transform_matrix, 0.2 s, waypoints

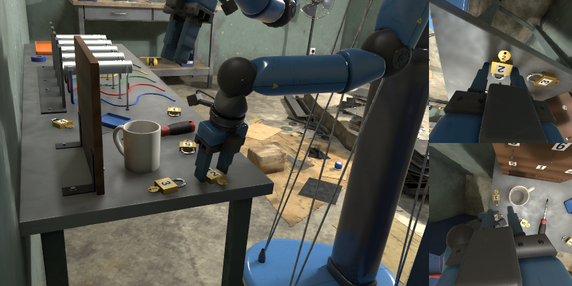R 574 105 256, 34 22 -92, 39 -92 -8, 31. L 497 146 16, 8 -23 -97, 95 32 0, 49. Camera 780 853 408, -34 -85 -39, -94 34 7
right matrix: 0.856 0.392 0.338 0.574 0.333 -0.917 0.220 0.105 0.396 -0.076 -0.915 0.256; gripper: 0.031
left matrix: -0.311 0.948 0.075 0.497 0.920 0.320 -0.227 0.146 -0.239 -0.001 -0.971 0.016; gripper: 0.049

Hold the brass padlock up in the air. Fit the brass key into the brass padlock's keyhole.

right matrix: 0.856 0.392 0.338 0.575 0.333 -0.917 0.220 0.105 0.396 -0.076 -0.915 0.256
left matrix: -0.310 0.948 0.075 0.497 0.920 0.319 -0.226 0.146 -0.238 -0.001 -0.971 0.016; gripper: 0.058
